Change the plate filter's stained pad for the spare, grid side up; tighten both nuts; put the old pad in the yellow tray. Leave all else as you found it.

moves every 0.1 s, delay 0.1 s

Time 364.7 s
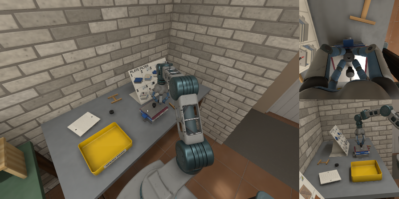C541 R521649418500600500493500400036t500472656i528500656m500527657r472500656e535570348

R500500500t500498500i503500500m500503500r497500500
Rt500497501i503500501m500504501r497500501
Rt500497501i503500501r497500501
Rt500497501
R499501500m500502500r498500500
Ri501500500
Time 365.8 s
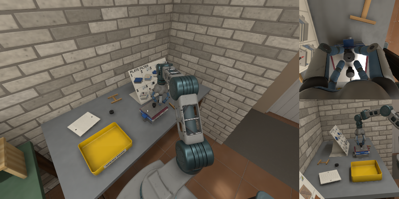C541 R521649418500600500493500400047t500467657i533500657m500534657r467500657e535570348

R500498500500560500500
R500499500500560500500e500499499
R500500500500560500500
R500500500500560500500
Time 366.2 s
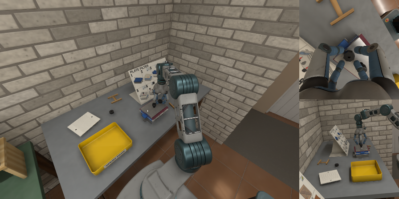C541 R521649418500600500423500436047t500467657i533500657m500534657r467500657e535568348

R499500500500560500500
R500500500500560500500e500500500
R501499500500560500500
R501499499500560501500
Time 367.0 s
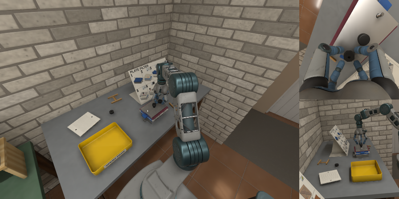C541 R521649417500600500454500589048t500467657i533500657m500534657r467500657e534566349

R500500500500560501500
R499500500500560501500
R500500500500560500500
R500499500500560500500e499499500
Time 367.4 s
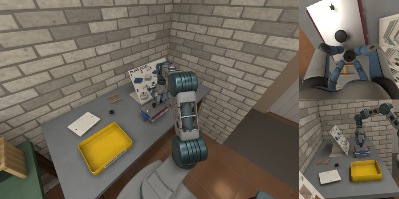C541 R521649417500600500541500591048t500467657i533500657m500534657r467500657e533565349

R500500500500561500500
R501500500500561500500
R500500500500560500500
R500500500500560500500e499498499
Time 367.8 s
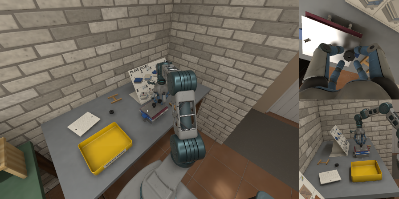C541 R521649418500600500597500524048t500467657i533500657m500534657r467500657e532564349

R500501500501560500500
R500502500501558500500t500506500i495500500m500495500r505500500
R499502500500546500500t500512500i489500500m500489500r511500500
R500501500500532500500m500489500r511500500
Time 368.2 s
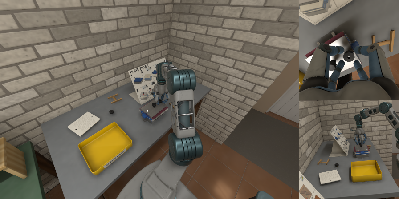C541 R521649418500600500580500440046t500468657i532500657m500533657r467500657e531563349

R500500499500517500500t500506498i490500497m500490497r510500497
Rt500514492i478500488m500477488r522500488
Rt500524485i465500477m500465477r534500477
Rt500525485i464500476m500465477r535500477
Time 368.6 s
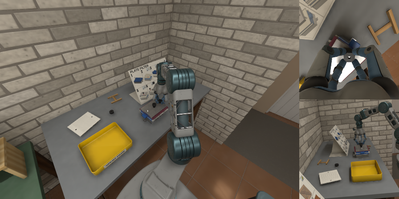C541 R521649417500600500559500419030t500475657i525500657m500525657r476500657e531562349

R500499500500496500500i463500475m500464476r536500476
R500498500500476500500e504503499
R500498500500454500500t500522488i466500478m500467479r533500479
R500498499500444500500t500518491i472500484m500473484r527500485
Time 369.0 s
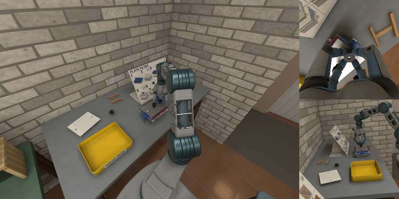C541 R521650417501600500570499428028t500477656i524500656m500524656r477500656e531563349

R500498500500442500500t500520489i468500480m500469481r530500481
R500498500500442501500t500523487i465500477m500466477r534500478
R500498500500442501500t500524486i463499475m500464475r536499476e505504499
R500498500500442500500m500464476
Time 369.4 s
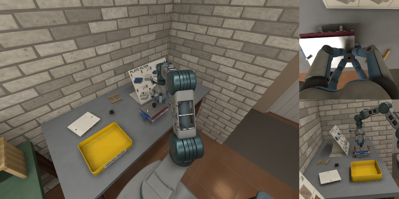C541 R521650417500600500600500505028t500476656i524500656m500524656r477500656e532564349

R500498500500442500500i463499475
R500498500500443500500i463499475r535499476
R500498500500443500500
R500498500500442500500e503504499
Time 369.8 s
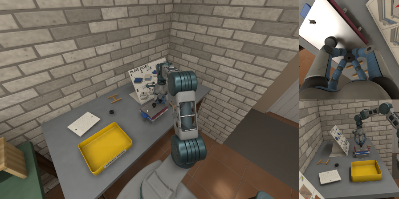C541 R521650417500600500562500579028t500477656i524500656m500524656r477500656e533565349

R500498500500442500500
R500498500500442500500
R499498500500443499500
R499498500500443499500
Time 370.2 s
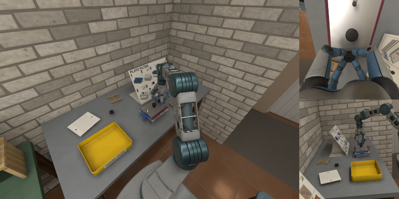C541 R521650418500600500481500598028t500476656i524500656m500524656r477500656e534566349

R499498500500442500500e502504500
R500498500500442500500
R500498499500442500500i463499475m501464476r536499476
R499498499500442499500i463499475m501464476r535499476
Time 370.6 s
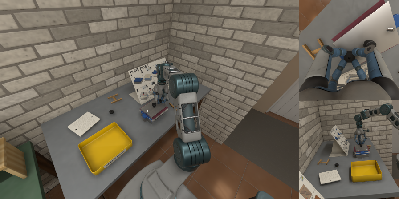C541 R521650418500600500413500550028t500477656i524500656m500524656r477500656e534567349

R499498499500442499500i463499475m501464476r536499476e501505498
R500498499500442500500i463499475m501464476r536499476
R500498499500442500500i463499475m501464476r535499476
R500498499500443499500i463498475m501464476r536498476
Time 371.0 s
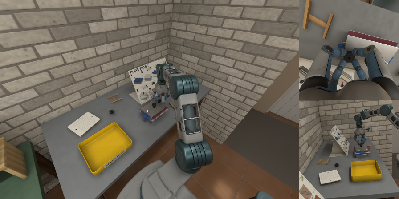C541 R521650418500600500406500466028t500477656i524500656m500524656r477500656e535569349

R500498499501443500500t500518490i471499482m501472483r528499483
R500498499500442500500t500506497i489500495m500490495r510500495
R500498499500446500500t500499500i501500500m500501500r499500500
R500498499500466500500t500497500i503500500m500503500r497500500
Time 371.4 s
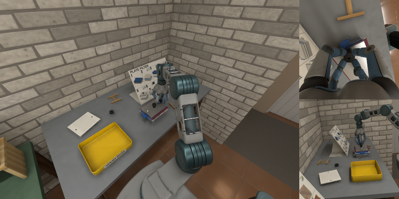C541 R521650418500600500464500407029t500476656i524500656m500524656r476500656e535569349

Rt500496500i505500500m500505500r495500500e502504498
Rt500493500i507500500m500507500r493500500
R500500500500500500500t500493501
Rt500496501i504500501m500504501r496500501
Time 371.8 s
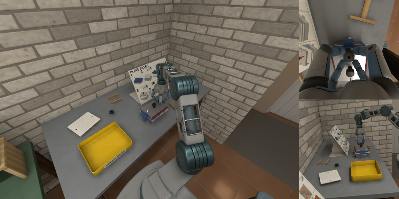C541 R521649417500600500493500400039t500471656i529500657m500529657r471500657e535570348

R500501500r498500501
R500500499500505500500
R500499500500525500500
R500497500500547500500
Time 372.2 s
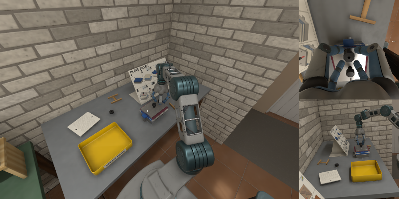C541 R521649417500600500491500400047t500467657i533500657m500533657r467500657e535570348

R500498500500558500500
R500499500500560500500
R500500500500560500500e500500500
R500500500500561500500
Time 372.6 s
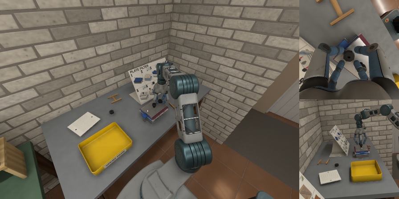C541 R521648418500600500424500436047t500467657i534500658m500533657r467500658e535568348

R500500500500561500500
R499500500500560500500
R500500500500560500500
R501499499500560500500e500500500
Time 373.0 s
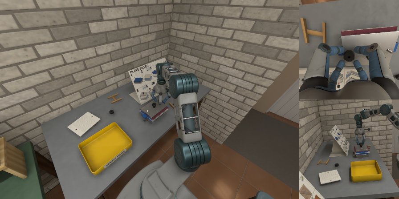C541 R521649418500600500402500520047t500467657i533500658m500533657r467500658e534567348

R500500500500560501500
R500500500500560501500
R500500500500560501500
R499500500500560500500
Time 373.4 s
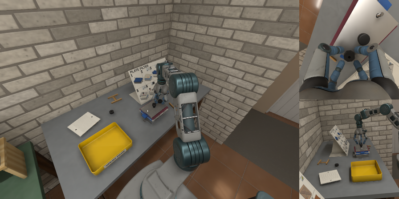C541 R521648418500600500455500589047t500467657i533500658m500533657r467500658e534566348

R500499500500560500500e499499501
R500500500500560500500
R500500500500560501500
R500500500500560501500
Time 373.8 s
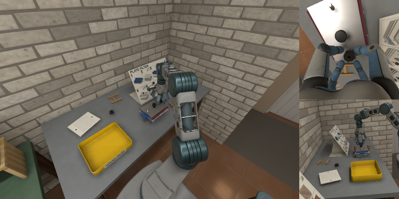C541 R521649418501600500541500591047t500467657i533500658m500533657r467500658e533566349

R500500500500560500500e499499500
R500500500500560500500
R500499500500560500500
R500500500500560500500
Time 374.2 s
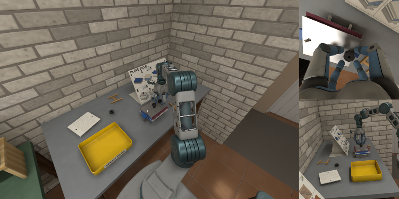C541 R521649418500600500597500525047t500467657i533500658m500533657r467500658e533565349

R500502499500560500500
R500502500501558500500t500505500i494500500m500494500r506500500e500500499
R500501500500547500500t500511500i488500500m500488500r512500500
R501500500500532500500t500503500i496500499m500496499r504500499
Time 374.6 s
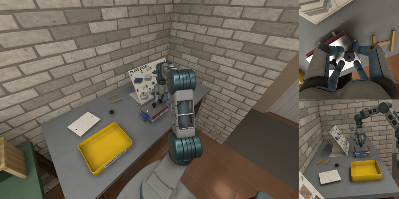C541 R521649417500600500581500441046t500468657i533500658m500532658r467500658e532563349

R499500500500516500500t500511496i482500493m500482493r518500493
R500500500500506500500t500503499i494500498m500495498r506500498
Rt500514495i479500491m500479491r521500491
Rt500522489i466500480m500466480r534500480
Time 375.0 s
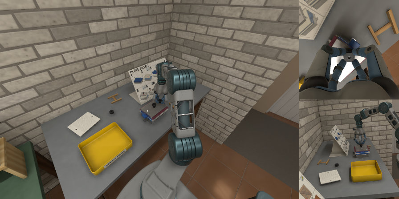C541 R521649418500600500559500419031t500475656i525500657m500525657r475500657e531563349

R500500500500495500500t500527484i460500473m500460473r540500473
R500500500500476500500t500526485
R500499500500455500500
R500499500500444500500
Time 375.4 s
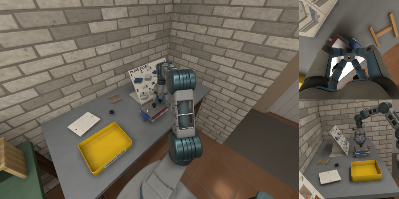C541 R521649418500600500570500429028t500477656i524500657m500524657r477500657e532563349

R500499500500442500500
R500499500500442500500e504504498
R500499500500442500500
R500499500500442500500
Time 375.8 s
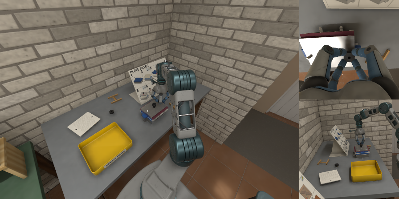C541 R521649417501600500600500505028t500477656i524500657m500524657r477500657e532564349

R500499500500443500500
R500499500500443501500
R500499500500442500500e503504499
R500499500500442500500
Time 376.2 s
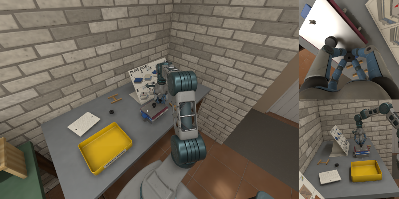C541 R521649418500600500562500578028t500477656i524500657m500524657r477500657e533565349

R500499500500442500500
R500499500500442500500
R500499500500443500500
R500499500500443499500e501504500
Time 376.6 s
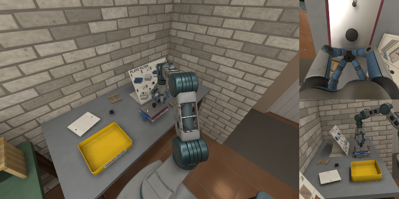C541 R521649418500600500481500598028t500477656i524500657m500524657r477500657e534566348

R500499500500442499500
R500499499500442500500
R500499500500442500500
R500499499500442499500e500503500
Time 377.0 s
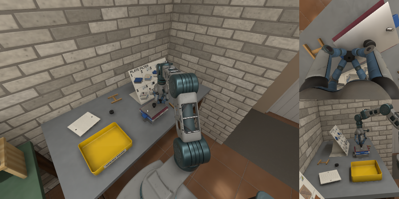C541 R521649418500600500413500550028t500477656i524500657m500524657r477500657e535567348

R500499499500442499500
R500499499500443500500
R500499499500443500500
R500499499500442499500e501505498
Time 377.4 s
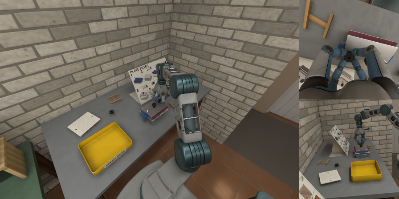C541 R521649418500600500406500467028t500477656i524500657m500524657r477500657e535568348

R500499499500442499500t500519491i469501482m500469482r531501482
R500499499500442500500t500507497i489500495m500489495r511500495
R500499499500446500500t500499500i501500500m500501500r499500500
R500499499500466500500t500497500i503500500m500503500r497500500
